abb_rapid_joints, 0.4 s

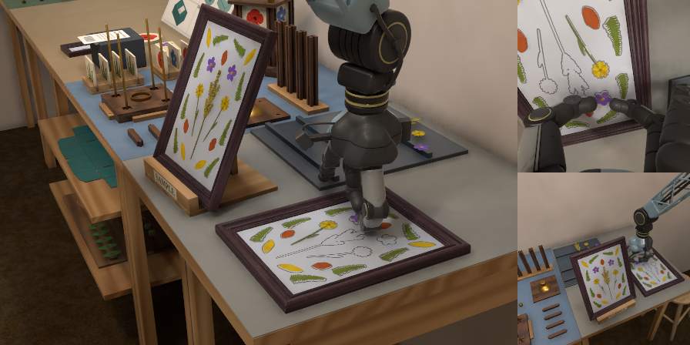R joints 37 59 32 99 -45 36 -58, 720 -153 12, 0 5 -100, 22 97 5, 19, tips 0 -23 158, 30 119 162, 0 19 160, -30 119 162. Torso joints 618. Camera 252 -1013 560, 30 85 -44, 93 -36 -4
MoveAbsJ [37.5,58.6,32.2,99.0,-44.5,36.1,-57.6], vmax, fine, tool0;
g_MoveTo 18.8;
Set_thumb [0.0,-22.8,157.6];
Set_index [30.3,119.4,161.7];
Set_middle [0.0,19.3,160.1];
Set_ring [-30.3,118.7,162.3];
Set_torso [618.5];

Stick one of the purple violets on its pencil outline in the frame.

MoveAbsJ [37.5,58.5,32.2,99.1,-44.5,36.1,-57.7], vmax, fine, tool0;
g_MoveTo 20.2;
Set_thumb [0.0,-23.8,157.6];
Set_index [30.3,120.4,161.7];
Set_middle [0.0,20.3,160.1];
Set_ring [-30.3,119.7,162.3];
